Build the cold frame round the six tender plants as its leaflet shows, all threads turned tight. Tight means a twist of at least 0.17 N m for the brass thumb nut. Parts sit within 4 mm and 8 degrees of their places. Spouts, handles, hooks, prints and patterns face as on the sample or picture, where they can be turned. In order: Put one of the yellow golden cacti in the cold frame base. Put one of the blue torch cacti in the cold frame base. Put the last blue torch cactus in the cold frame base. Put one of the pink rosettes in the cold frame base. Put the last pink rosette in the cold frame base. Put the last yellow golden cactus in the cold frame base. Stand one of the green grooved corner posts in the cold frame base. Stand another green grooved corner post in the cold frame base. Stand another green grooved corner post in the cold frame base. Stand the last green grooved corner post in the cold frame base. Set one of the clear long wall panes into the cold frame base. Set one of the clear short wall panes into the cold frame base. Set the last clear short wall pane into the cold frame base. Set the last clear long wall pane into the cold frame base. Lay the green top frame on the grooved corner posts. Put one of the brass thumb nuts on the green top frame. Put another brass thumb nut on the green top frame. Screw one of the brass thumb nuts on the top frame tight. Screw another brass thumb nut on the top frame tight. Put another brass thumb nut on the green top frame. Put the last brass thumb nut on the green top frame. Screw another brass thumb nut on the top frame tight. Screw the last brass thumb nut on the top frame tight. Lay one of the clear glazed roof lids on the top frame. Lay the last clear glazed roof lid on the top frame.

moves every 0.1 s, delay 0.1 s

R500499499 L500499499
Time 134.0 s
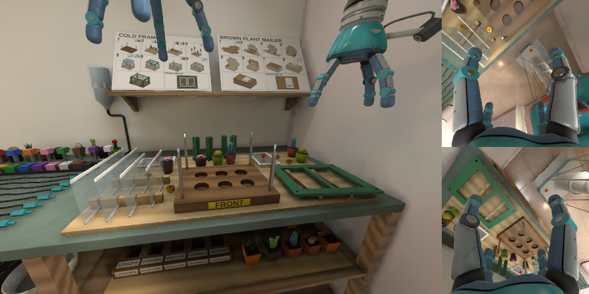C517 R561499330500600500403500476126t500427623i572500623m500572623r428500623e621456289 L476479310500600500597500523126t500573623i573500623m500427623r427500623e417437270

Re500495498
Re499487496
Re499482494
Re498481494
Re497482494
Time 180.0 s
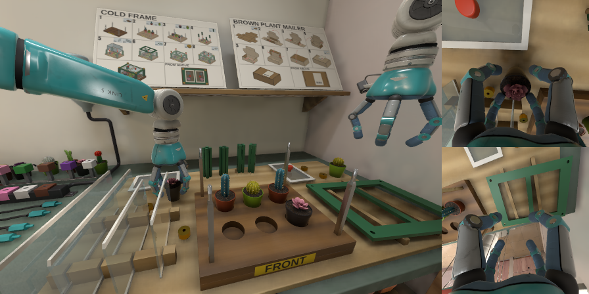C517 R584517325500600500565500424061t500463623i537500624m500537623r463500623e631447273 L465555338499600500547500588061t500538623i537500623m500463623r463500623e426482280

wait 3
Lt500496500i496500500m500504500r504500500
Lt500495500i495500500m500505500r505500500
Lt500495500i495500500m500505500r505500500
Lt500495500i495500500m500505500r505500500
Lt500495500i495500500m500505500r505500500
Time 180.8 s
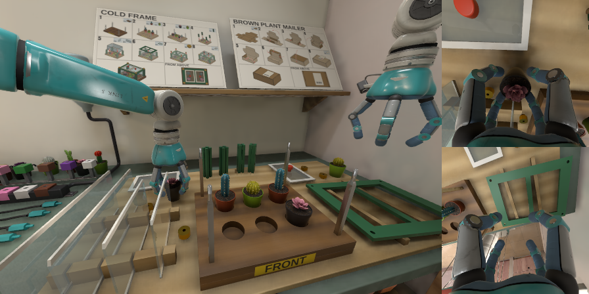C517 R584517325500600500564500424061t500463623i537500624m500537623r463500623e631447273 L465555338499600500547500588052t500533623i532500623m500468623r468500623e426482280

Lt500495500i495500500m500505500r505500500
L500499499t500495500i495500500m500505500r505500500
Lt500495500i495500500m500505500r505500500
Lt500499500i499500500m500501500r501500500
Lt500496499i493500498m500506498r506500498
Lt500493497i488500496m500512496r511500496
Lt500490496i485500494m500515494r514500494
L500497499
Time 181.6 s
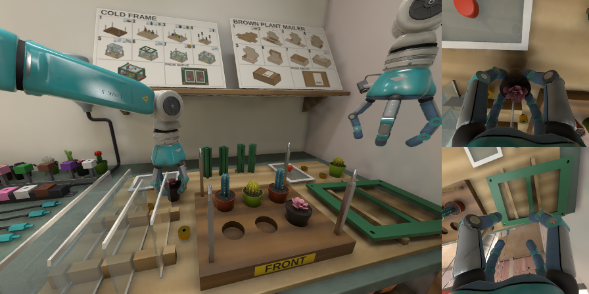C517 R584517325500600500564500424061t500463623i537500624m500537623r463500623e631447273 L465555338499600500547500588040t500527623i527500623m500473623r473500623e426482280

L500489499
L501479498m500513495
L502465495500501499500
L503454492500503499500
L504445490500503500500
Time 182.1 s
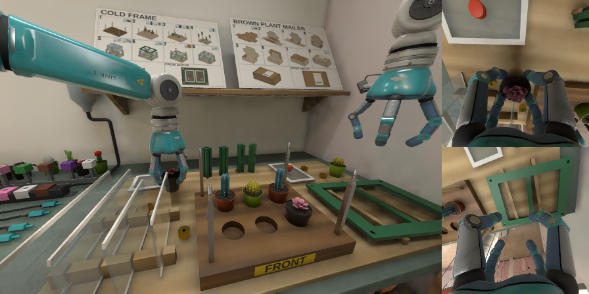C517 R584517325500600500564500424061t500463623i537500624m500537623r463500623e631447273 L465545337500600500548500588039t500527623i527500623m500474623r474500623e424478280

L508442487500504500500
L516444480500505500500
L524452473499505500500e502468496
L534467467499505501500
L541482463500504501500
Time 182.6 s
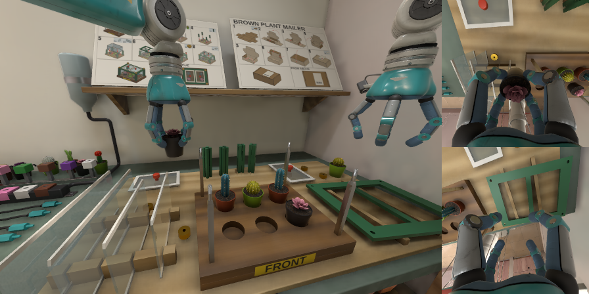C517 R584517325500600500564500424061t500463623i537500624m500537623r463500623e631447273 L474517328500600500555500584039t500527623i527500623m500474623r474500623e421460279

L545501463500505500500
L545516467500506500500
L542529472500508500500
L538537476500509499500
L529543480500510499500
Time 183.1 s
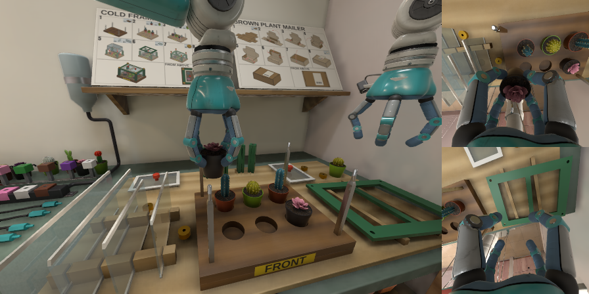C517 R584517325500600500565500424061t500463623i537500624m500537623r463500623e631447273 L495522312499600500563500577039t500527623i527500623m500474623r474500623e432459280

L520544485500509500500
L510538491500507500500
L502528496500505500500
L499515499
L499505499
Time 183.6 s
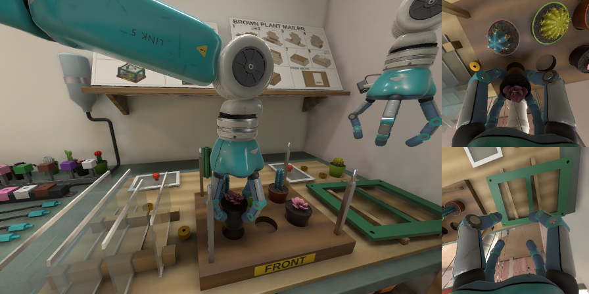C517 R584517325500600500565500424061t500463623i537500624m500537623r463500623e631447273 L504545305500600500574500567039t500527623i527500623m500474623r474500623e439471281

L500500499
hold
hold
hold
L500504500
L500510500501500500500
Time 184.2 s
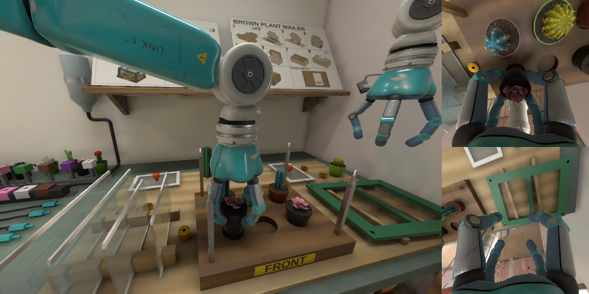C517 R584517325500600500564500424061t500463623i537500624m500537623r463500623e631447273 L504546305500600500574500567039t500527623i527500623m500474623r474500623e439472281

L500512500
L500511499
L500507499
L500502499
L500500499
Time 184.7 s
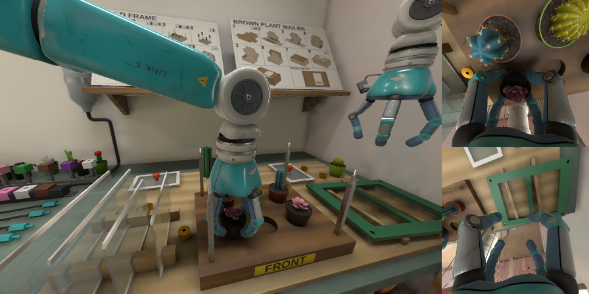C517 R584517325500600500564500424061t500463623i537500624m500537623r463500623e631447273 L504552305500600501574499567039t500527623i527500623m500474623r474500623e440475281

hold
hold
R503502506500501500500 Lt500493497i490500496m500510496r509500497
R507507514500503500500 L500498499t500498499i496500499m500503499r503500499
R513512525500506500500 L500497500t500501500i501500500m500499500r499500500
